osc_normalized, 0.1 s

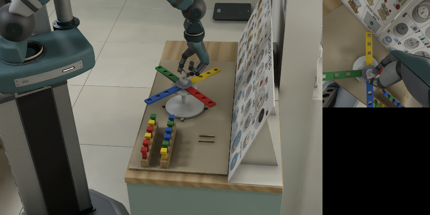R 193 479 160, -33 -51 -79, 44 66 -61, 7, tips 13 31 125, 16 62 125, 7 44 74. Base. Camera 1473 -173 1061, -74 32 -59, 44 90 -6

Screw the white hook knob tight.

[0.006, -0.005, -0.005, 0.001, 0.000, -0.340, 0.93, 0.000, 0.000, 0.000, 0.000, 0.000, 0.000, 0.000, 0.000, 0.000, 0.000, 0.000, 0.000]
